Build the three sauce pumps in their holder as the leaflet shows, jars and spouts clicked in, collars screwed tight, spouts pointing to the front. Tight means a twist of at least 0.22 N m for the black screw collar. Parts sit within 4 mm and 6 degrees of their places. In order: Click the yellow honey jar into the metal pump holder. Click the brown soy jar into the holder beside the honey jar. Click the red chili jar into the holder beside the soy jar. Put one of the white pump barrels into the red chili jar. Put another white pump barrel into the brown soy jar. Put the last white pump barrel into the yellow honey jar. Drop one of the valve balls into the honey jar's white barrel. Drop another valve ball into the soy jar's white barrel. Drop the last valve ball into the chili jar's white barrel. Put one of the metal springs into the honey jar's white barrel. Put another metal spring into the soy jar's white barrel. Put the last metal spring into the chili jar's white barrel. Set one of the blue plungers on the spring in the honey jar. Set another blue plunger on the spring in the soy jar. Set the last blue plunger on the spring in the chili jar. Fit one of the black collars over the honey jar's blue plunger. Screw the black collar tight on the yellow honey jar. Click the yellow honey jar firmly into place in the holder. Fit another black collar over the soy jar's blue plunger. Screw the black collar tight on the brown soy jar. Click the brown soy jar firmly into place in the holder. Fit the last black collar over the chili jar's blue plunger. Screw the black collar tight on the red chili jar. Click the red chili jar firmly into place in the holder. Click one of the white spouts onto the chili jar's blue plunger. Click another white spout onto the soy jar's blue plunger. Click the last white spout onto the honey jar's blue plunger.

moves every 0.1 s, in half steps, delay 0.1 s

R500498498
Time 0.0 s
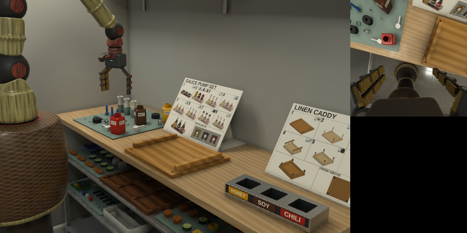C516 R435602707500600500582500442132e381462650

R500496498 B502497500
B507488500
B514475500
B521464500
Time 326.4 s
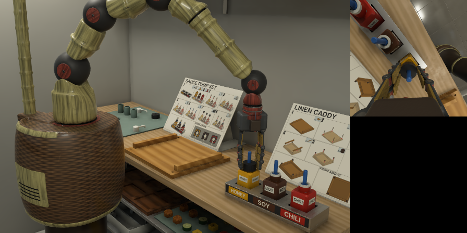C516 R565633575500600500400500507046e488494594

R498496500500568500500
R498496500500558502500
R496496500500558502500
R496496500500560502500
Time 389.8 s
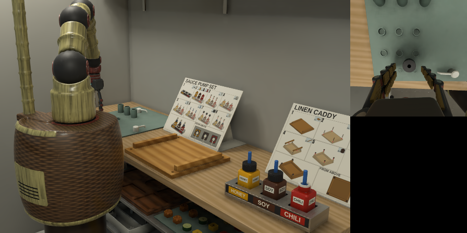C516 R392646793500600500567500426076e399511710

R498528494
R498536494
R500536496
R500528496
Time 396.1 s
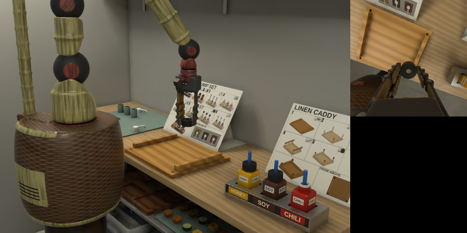C516 R518614637499600501587501451046e451466624

R573490409498494498500
R573490409498494498500
R573492409498494498500
R575490409
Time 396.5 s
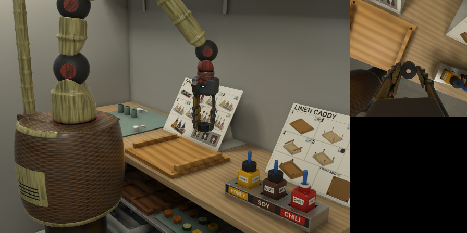C516 R533613618500600501589501454046e460469616

R573490409496496500500
R573490409496494500500
R573490409498494498500
R573490409500494498500
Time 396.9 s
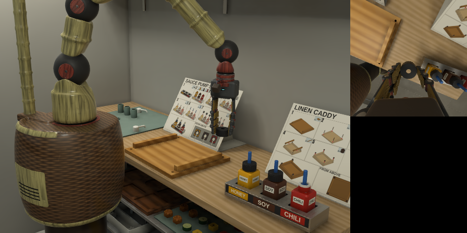C516 R549611599499600501591501458046e469475608

R573490409498494498500
R571492409498496498500
R571492409498496498500
R571490411498496498500
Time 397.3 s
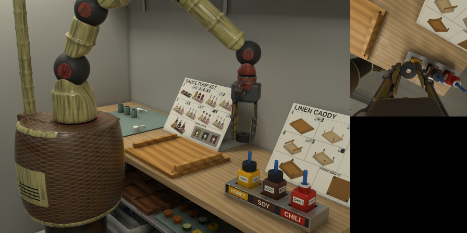C516 R564610580499600501592501461046e479482599

R573490411498494498500
R571490411498494498500
R569492409498496498500
R571490409498496498500
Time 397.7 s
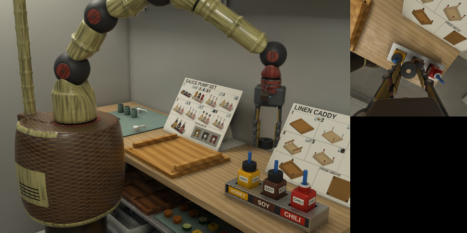C516 R580609561499600500594501465046e490494589

R571490411500494498500
R568492413500494498500
R564496418498496496500
R557500426498496496500
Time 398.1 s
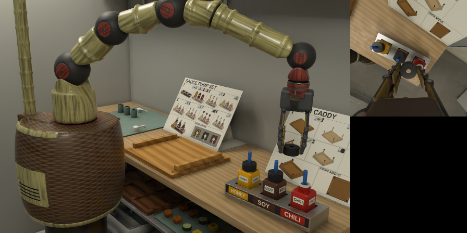C516 R595608543499600501595501468046e500512579

R538518451
R516536473
R503530492
hold
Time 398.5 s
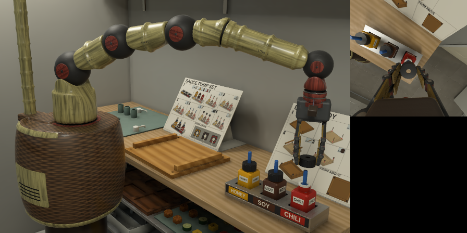C516 R601614535500600501595500469046e505524575

hold
hold
hold
hold
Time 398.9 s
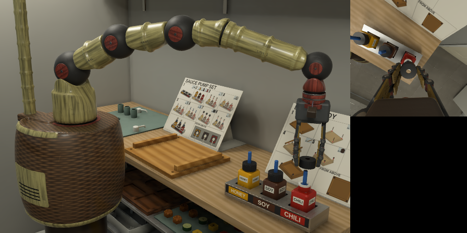C516 R601614535500600500595500469046e505524575

R494498502
R492496503
R492496503
hold
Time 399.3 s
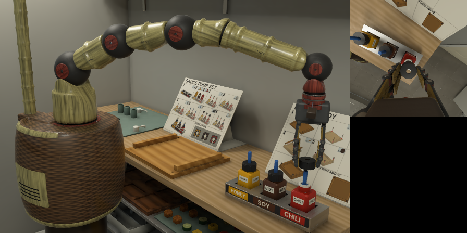C516 R600614536500600500595500469046e504523575

hold
hold
R496514498
R496532498
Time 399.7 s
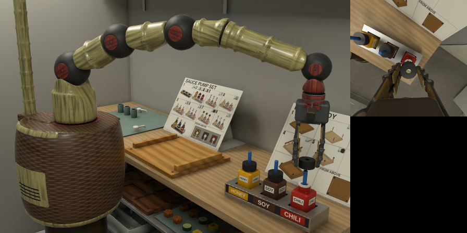C516 R600615536500600500595500469046e504524575

R496538498500498500500
R498528500
R496514500500496500500
R494504502500494500500
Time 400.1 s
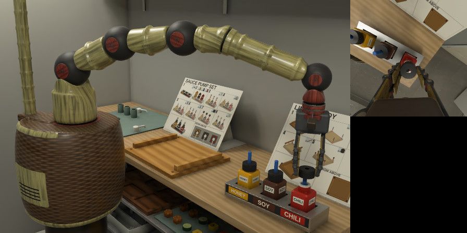C516 R601622535500600500596500471046e506528575

R494498502500492500500
R494498502500492500500
R496500500500492500500
R496500500500494498500
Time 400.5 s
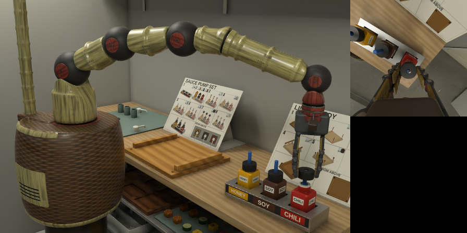C516 R601623535499600500597501477046e506529575

R496500500500494498500
R496498500500492500500
R494500502500492500500
R496500502500494500500
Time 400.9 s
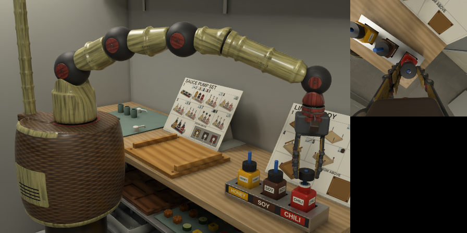C516 R601624535500600500598500482046e506529574

R496498500500494500500
R494500500500492500500
R496508500
R496514500500494498500
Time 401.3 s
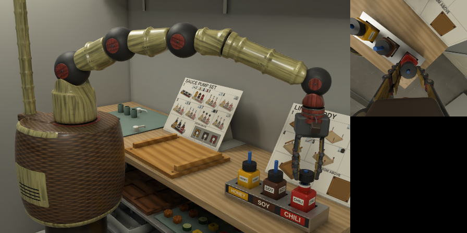C516 R601625535500600500599500486046e506529574

R496516502500484500500
R496508500500470500500
R496502502500464500500
R494502500500462498500
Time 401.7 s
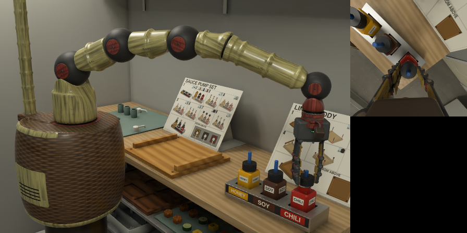C516 R601628535499600500600501505046e506531574

R494502500500462498500
R494502500500462500500
R496502500500464500500
R498502502500464500500
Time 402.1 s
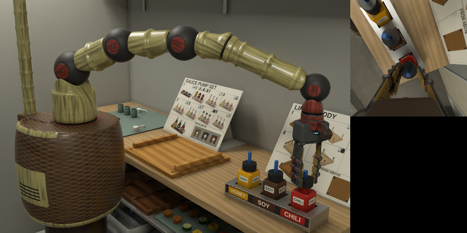C516 R601629535500600500595500532046e506532574

R496502502500462500500
R496502502500462498500
R496500500500462498500
R496502498500462498500
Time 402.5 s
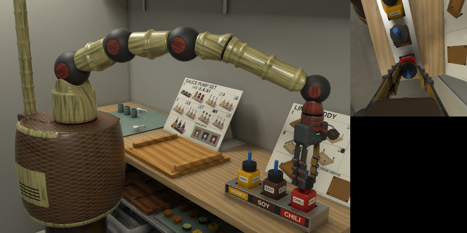C516 R601630536500600500582500557046e507532574

R496500500500464500500
R496500500498466498500
R496500500498478500500
hold
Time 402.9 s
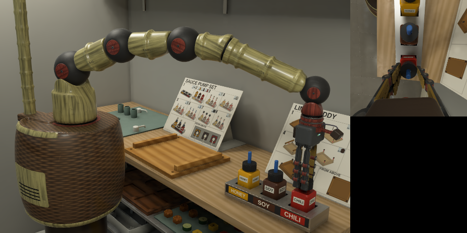C516 R601631536500600500569500573046e507532574

R496500498500494500500
Re506532496
hold
hold
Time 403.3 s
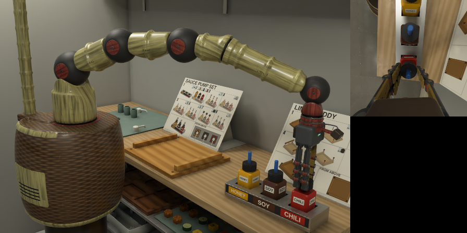C516 R601631536500600500568500573046e507533574

R496500500500536500500
R496502500498578500500
R496502500498600500500
R494502500500604500500
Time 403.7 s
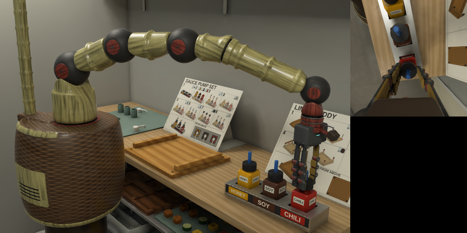C516 R601631536500600500593500536046e507533574

R494502500500604500500
R494500500498604500500
R496500500498604500500
R496500500500606500500
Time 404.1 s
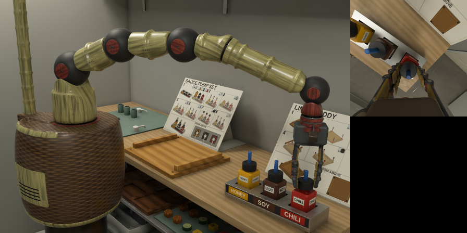C516 R601631536500600500593500463046e507533574

R496500500500606500500
R496500500500604500500
R496500500500604500500
R496500500498604500500
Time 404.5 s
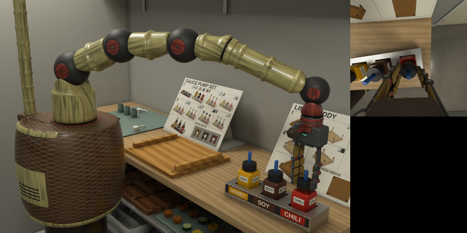C516 R601631536500600500543500410046e507533574

R496500500498604500500
R496500500500606500500
R494500500500606500500
R494500500500604500500
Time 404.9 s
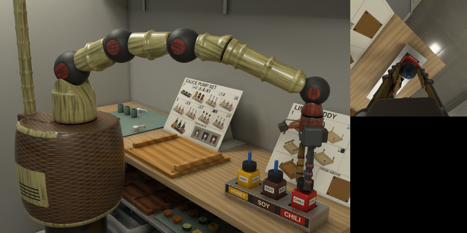C516 R601631536500600500469500405046e507533574

R496500500498604500500
R496500500498604500500
R496500500500604500500
R494500500500606500500
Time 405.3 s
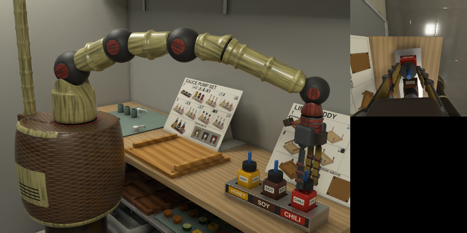C516 R601631536500600500413500451046e507533574

R496500500500606500500
R496500500498604500500
R496500500498604500500
R494500500500604500500
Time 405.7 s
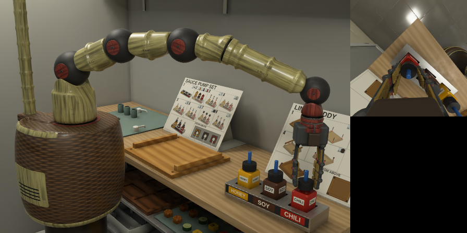C516 R601631536500600500403500524046e507533574

R494500500500604500500
R494500500498598500500
R496500500498564500500
R496500500500526500500
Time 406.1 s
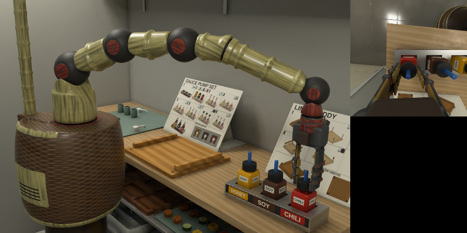C516 R601631536500600500436500577046e507533574

hold
hold
R494500500500500500510
R494500500500500500509
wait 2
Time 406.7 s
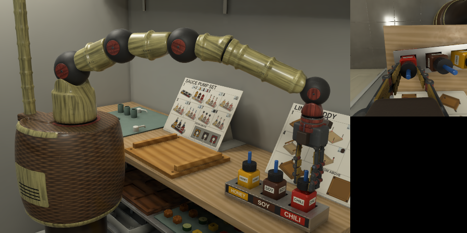C516 R601631536500600500437500578047e507533574

hold
hold
R496492502500478500500
R496494502500438500500
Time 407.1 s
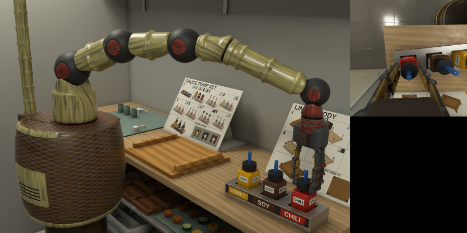C516 R601632535500600500436500577055e507533574

R496496500500410498500
R494498500500400498500
R494496500500398500500
R494496502500398500500
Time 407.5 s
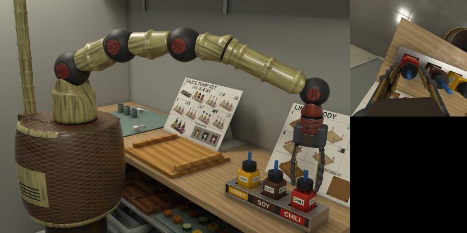C516 R600632536500600500403500523055e506532574

R496496500500398500500
R496496500500398500500
R496496500500398500500
R496496500500398500500
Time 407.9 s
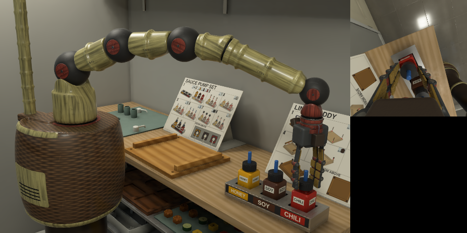C516 R601632536500600500413500450055e507532574

R496496500500398500500
R496496502500398500500
R494496502502398500500
R494496500500398500500
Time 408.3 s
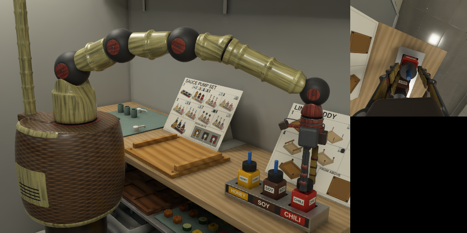C516 R601632536500600500470500404055e507532574

R496496500500398500500
R496496502500398500500
R496496502500398500500
R496496500500398500500
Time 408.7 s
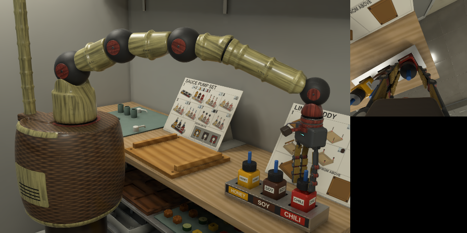C516 R601632536500600500544500410055e507532574

R496496500500398500500
R494496500502398500500
R496494500502398500500
R496496500500398498500
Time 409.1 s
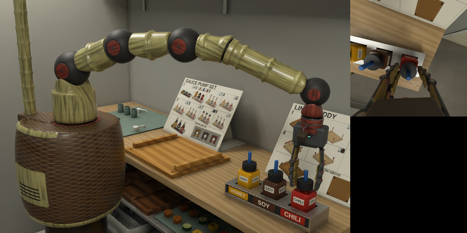C516 R601632536499600500593501464055e507533574

R496496500500398498500
R496494502500398498500
R494496502500398500500
R494496502500398500500
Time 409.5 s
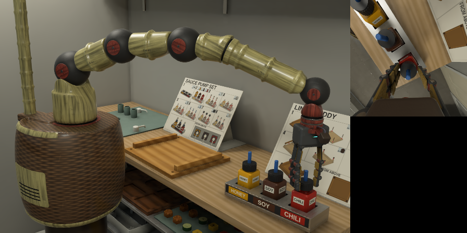C516 R601631536500600500593500538055e507532574

R496496500500420500500
R496496500500460500500
hold
hold
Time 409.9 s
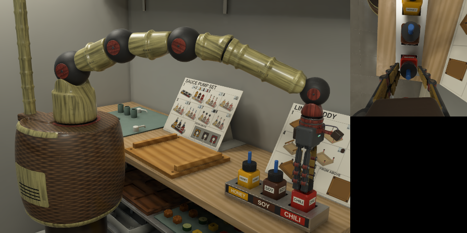C516 R601632536500600500566501575055e507532574

hold
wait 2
R494494500
hold
hold
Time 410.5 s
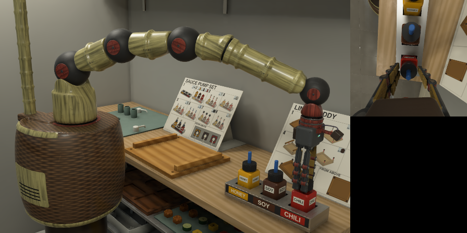C516 R600631536500600500567500575055e507532574

hold
R496496502500500500490
hold
hold
hold
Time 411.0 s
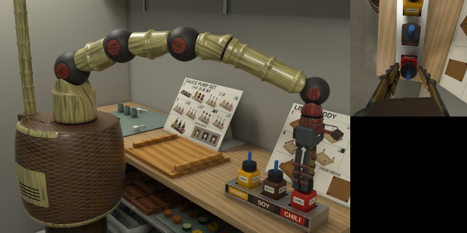C516 R600631536500600500567501575055e507532574

hold
hold
R494496500500506498500
R494496500500542498500
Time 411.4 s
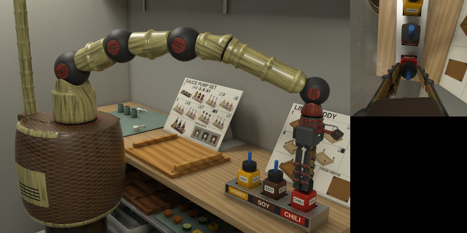C516 R600631536500600500568500574047e506531574

R496496500500580500500
R496498500500598500500
R496498500500602500500
R496498500500602500500
